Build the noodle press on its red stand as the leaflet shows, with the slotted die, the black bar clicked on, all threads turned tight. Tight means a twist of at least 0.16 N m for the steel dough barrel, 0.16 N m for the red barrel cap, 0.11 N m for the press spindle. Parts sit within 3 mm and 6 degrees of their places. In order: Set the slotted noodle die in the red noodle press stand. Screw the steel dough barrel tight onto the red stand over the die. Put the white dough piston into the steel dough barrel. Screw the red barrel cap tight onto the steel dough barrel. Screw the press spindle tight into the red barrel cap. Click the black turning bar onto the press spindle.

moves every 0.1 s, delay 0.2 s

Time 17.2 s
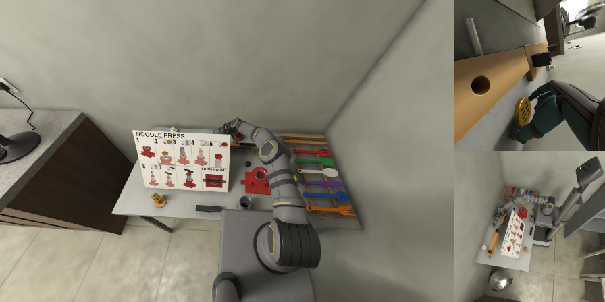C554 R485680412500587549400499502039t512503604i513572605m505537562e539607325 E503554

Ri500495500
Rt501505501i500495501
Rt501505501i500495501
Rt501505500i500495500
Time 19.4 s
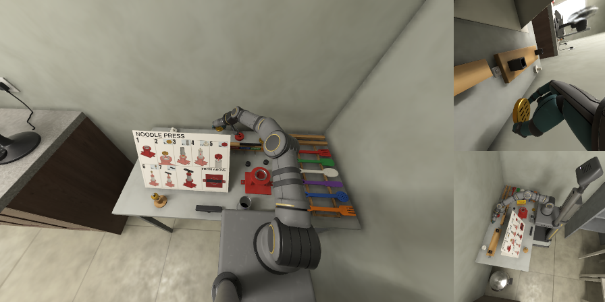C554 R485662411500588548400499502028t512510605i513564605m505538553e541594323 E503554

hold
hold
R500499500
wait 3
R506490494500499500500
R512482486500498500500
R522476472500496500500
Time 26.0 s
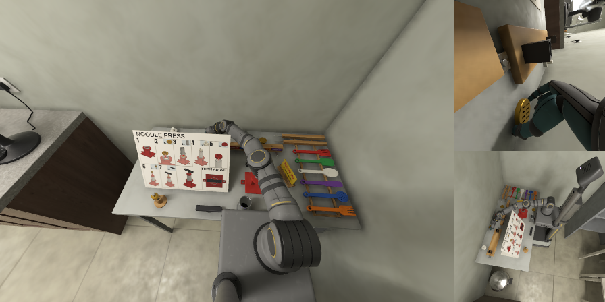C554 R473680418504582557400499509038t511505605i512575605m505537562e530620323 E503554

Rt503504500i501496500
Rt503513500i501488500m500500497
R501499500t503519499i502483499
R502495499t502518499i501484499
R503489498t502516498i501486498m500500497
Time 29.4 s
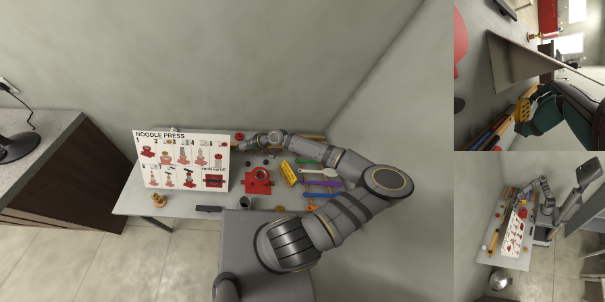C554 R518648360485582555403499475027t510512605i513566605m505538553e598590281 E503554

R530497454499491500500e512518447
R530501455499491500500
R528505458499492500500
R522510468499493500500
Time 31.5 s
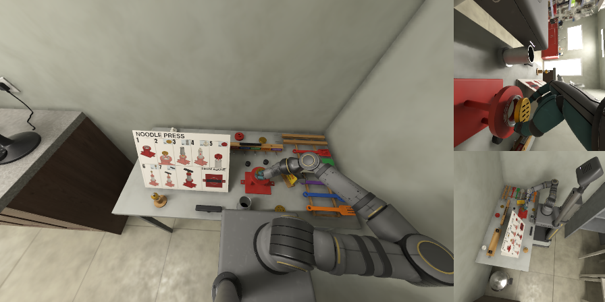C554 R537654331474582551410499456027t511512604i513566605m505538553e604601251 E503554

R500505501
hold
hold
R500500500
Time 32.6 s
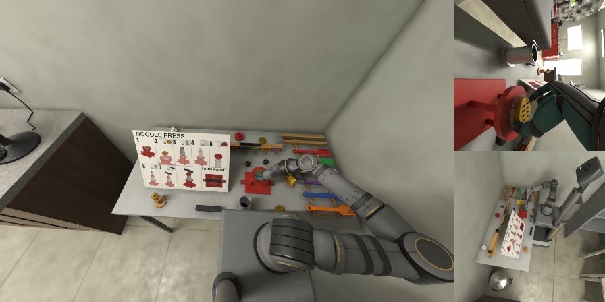C554 R537656331474582551410499456029t511511604i513568605m505538553e604602251 E503554

Rt500497500i500503500
Rt501492500i500509500m500499503
Rm500500505
Ri500505500m500500505
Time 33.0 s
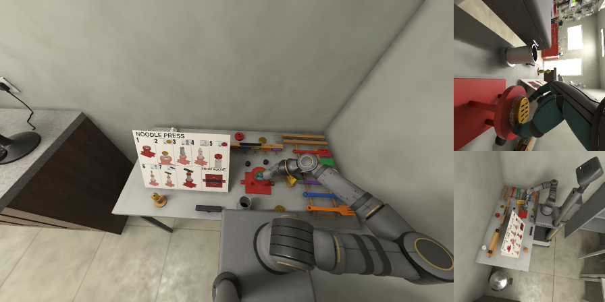C554 R537656331474582551410499456035t511507604i513572605m505537553e604602252 E503554

Rt501498500m500500505
Rm500500504
Rm500499504
hold
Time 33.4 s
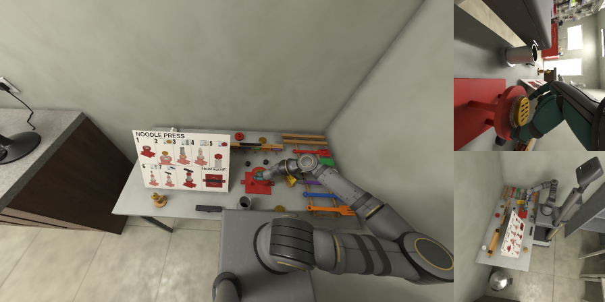C554 R537656331474582551410499456043t512502604i513577605m505537560e604602252 E503554

hold
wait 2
R500491500
R500482500
R500478501
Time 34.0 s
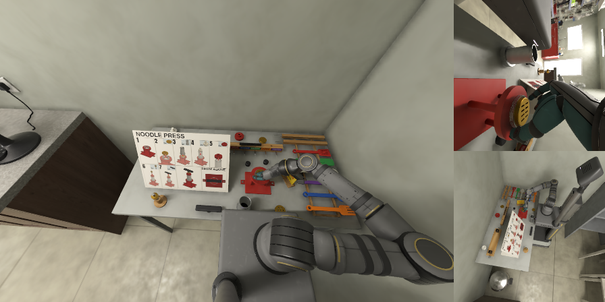C554 R537655331474582551410499456042t513502604i513577605m505536562e604601251 E503554

R500479501
R500487501
R500494501
hold
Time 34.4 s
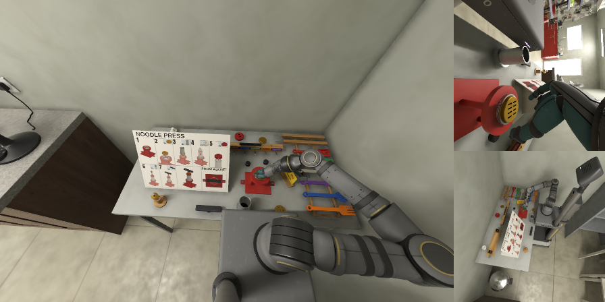C554 R537648331474582551410499456042t513502604i513577605m505536562e604599250 E503554

hold
hold
B498503500
B492511500
B483523500
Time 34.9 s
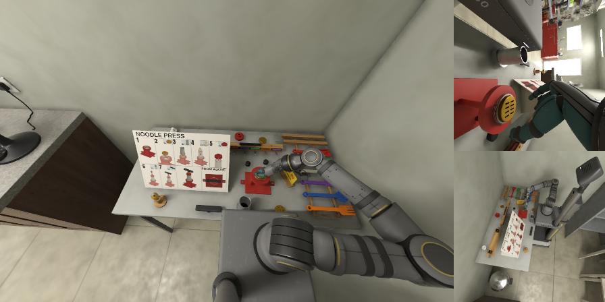C554 R537647331474582551410499456042t513502604i513577605m505536562e603599250 E503554

B475535500
B470543500
B467547500
B466548499
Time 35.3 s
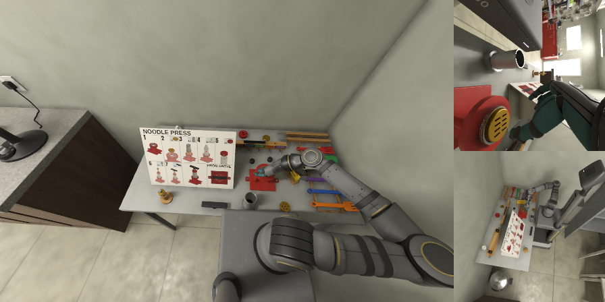C554 R537647331474582550410498456042t513502604i513577605m505536562e600599249 E503554

B468545499
B473538500
B480528500
B488517500
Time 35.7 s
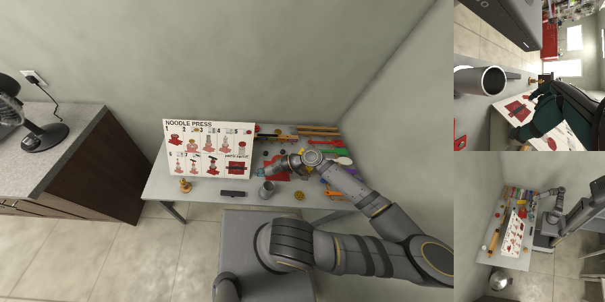C554 R538647331474582551410499456042t513502604i513577605m505536562e602599250 E503554

hold
hold
hold
hold
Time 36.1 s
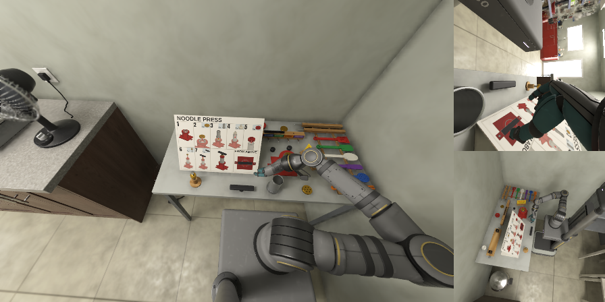C554 R538647331475582551410499457042t513502604i513577605m505536562e604599251 E503554

hold
hold
R506499500496501497500t500499500i500501500
R513498498492502494500t500496500i500504500
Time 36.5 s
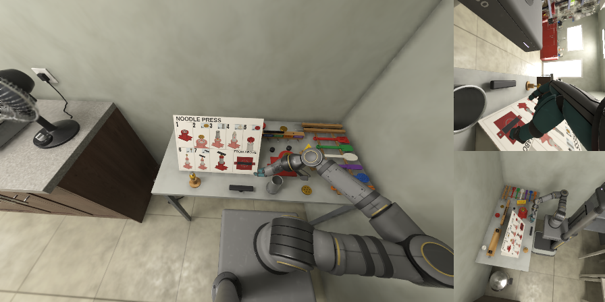C554 R537647331474582551410499456042t513502604i513577605m505536562e604599251 E503554

R523496495484503489500
R529495493478503487500
R532494491472502486500
R529495490471501488500
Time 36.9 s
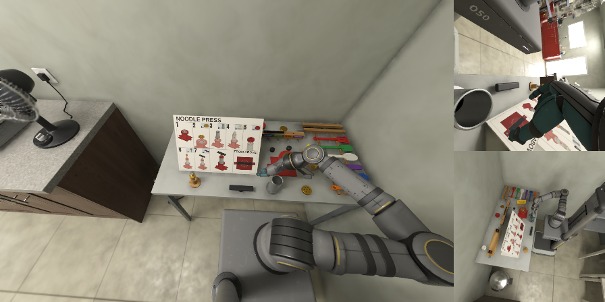C554 R543647330484590540409502459047t512498604i513580605m505536562e602591254 E503554

R523496491474500491500
R516497493481500494500
R509499496489500497500
R503500498
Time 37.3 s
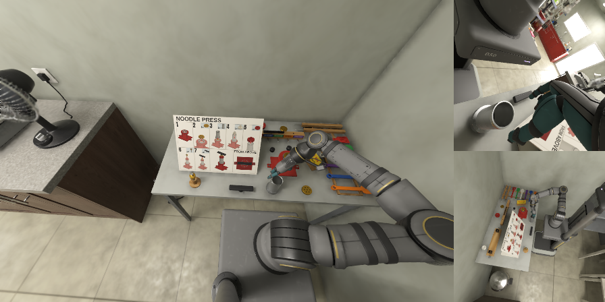C554 R554645325498600507409501459048t512498604i513581605m505536562e600583263 E503554

hold
hold
hold
hold
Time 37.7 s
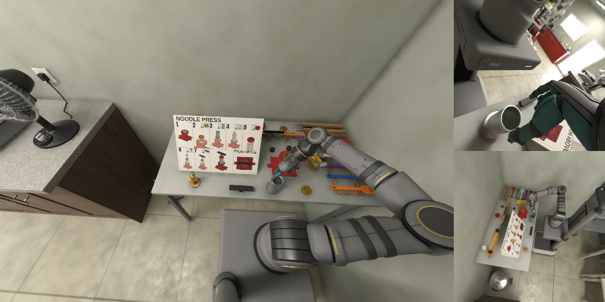C554 R555645324499600500409500460048t512498604i513581605m505536562e599582264 E503554

Ri500501500m500500503
Rt500497500i502504500m499504519
Rt500494500i504507500m498524537
Rt500493499i504507499m499544537
Ri503504499m499545523
Rm500533507
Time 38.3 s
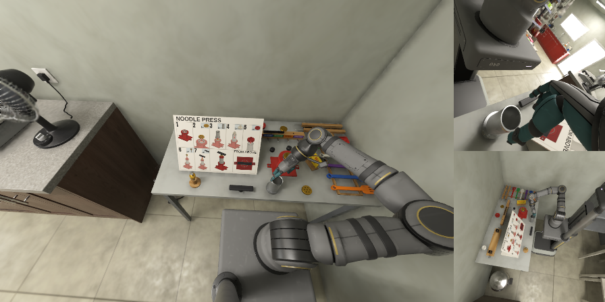C554 R555645324499600500409500460060t512493604i516586605m504546591e599582264 E503554

Rm500517501
hold
hold
hold
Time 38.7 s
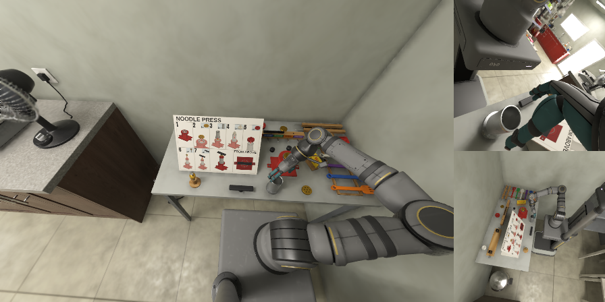C554 R555645324499600500409500460080t512490603i518589604m503588606e599582264 E503554

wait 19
R500509500499500499500t500508501i500492501m500495499
R500518500
R500523500m500496500
R500521500
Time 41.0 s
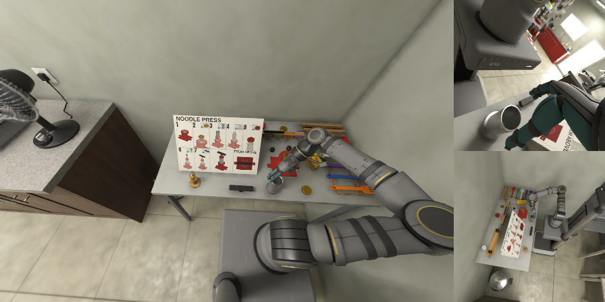C554 R555647324500600500409500460079t512494604i517584605m503587605e599583265 E503554

R500519500m500496500
R500518500m500496500
R500517500
R500515500
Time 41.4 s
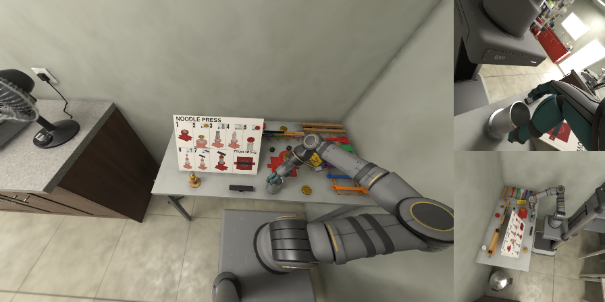C554 R555655324500600500409500460071t512498604i517581605m504583605e600586266 E503554

R500510500
hold
hold
hold
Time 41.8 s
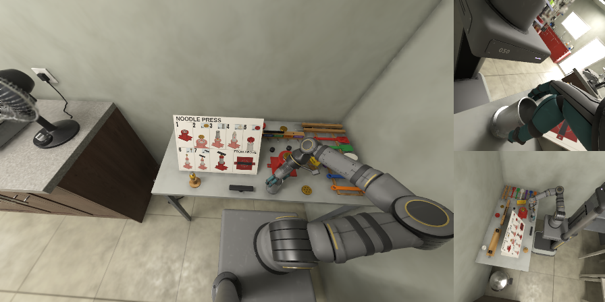C554 R555660323500600500409500460070t512498604i517581605m504581605e601587267 E503554

Rt500504500i500496500m500497500
Rt500506500i500494500m500495500
Rt500506500i500494500m500495500
Rt500506500i500494500m500495500
Rt500506500i500494500m500495500
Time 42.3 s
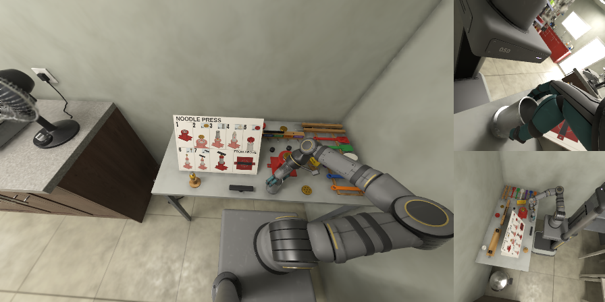C554 R555660323500600500409500460061t513503604i517575605m504577605e601587267 E503554

Rt500506500i500494500m500495500
Rt500505500i500495500m500495500
Rt500500501i500495500m500495500
Ri500495500m500495500
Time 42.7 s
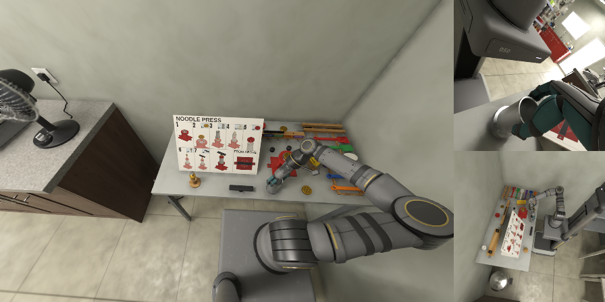C554 R555660323500600500409500460049t513508604i517569605m504571605e601587267 E503554

Ri501500500m500495500
Rt500498500i500501500m500495500
Rt500502500i500497500m500499500
Rt501511499i500492499m500497499
Rt501519498i500487498m500494498
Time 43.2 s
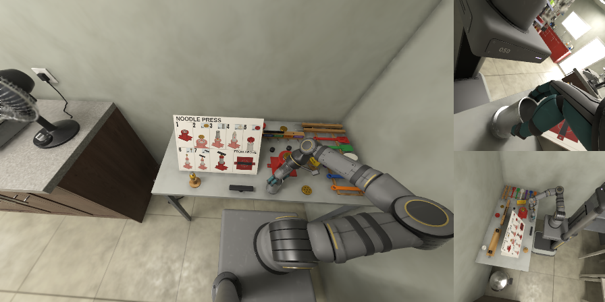C554 R555660323500600500409500460047t513507605i518566605m504567605e601587267 E503554

R501498501t501520497i500487498m500493498
R500488501t501521497i499485497m500491498
R500477501
R500470500e497491493
R500470500
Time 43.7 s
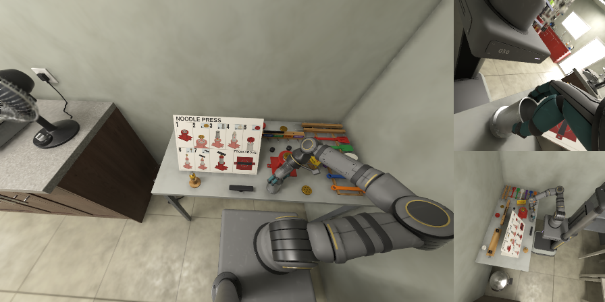C554 R555657323500600500409500460044t513509605i518565605m503566605e600586266 E503554

R500479500
hold
hold
hold
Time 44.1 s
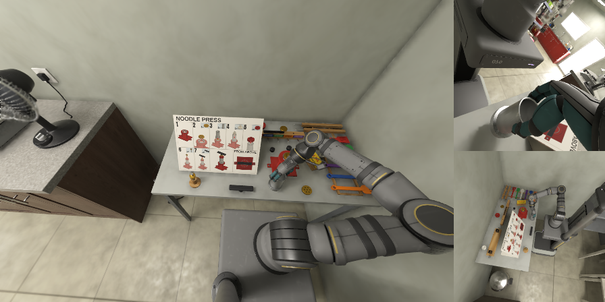C554 R555649323500600500409500460044t513508605i518565605m503566605e600583264 E503554

R502488504
R505476508
R513464520
R520461532500499500500
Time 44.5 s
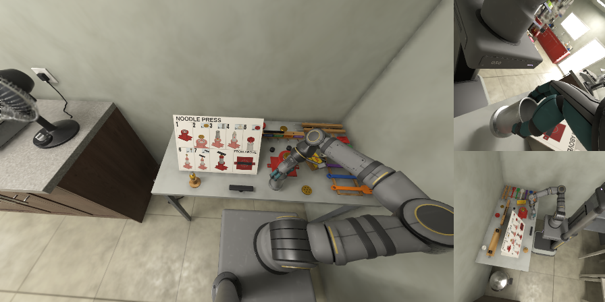C554 R556645325500600500409500460044t513508605i518565605m503566605e599582265 E503554

R528463544
R532470551500499500500
R534479553500499500500
R532489551
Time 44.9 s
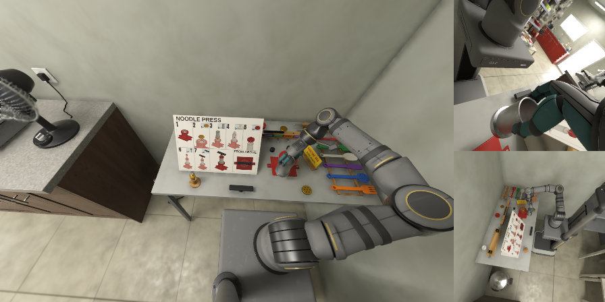C554 R565632339500600499409500459044t513508605i518565605m503566605e596581276 E503554

R524501539501499500500
R516509526
R508509513
R503505505500500499500
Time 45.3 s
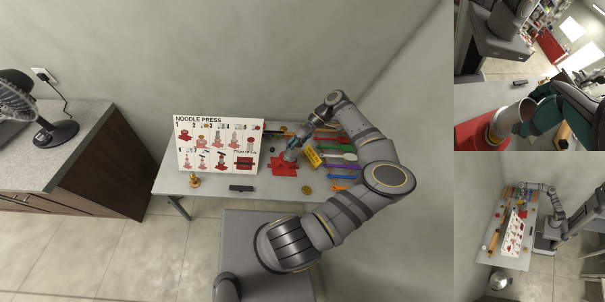C554 R575631354499600500410499457044t513508605i518565605m503566605e592586290 E503554

hold
hold
hold
R500503499
